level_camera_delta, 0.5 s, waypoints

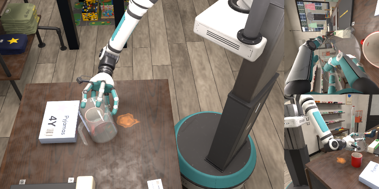R -182 858 664, -13 18 -97, 82 58 -1, 118, tips 0 -54 155, -17 6 113, 47 64 149, -38 57 152, -48 -16 153. Camera 1048, -1 76 65, 100 1 0

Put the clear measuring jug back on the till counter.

R525470485528484514486t500523497i499500499m486476504r503494501l505502500
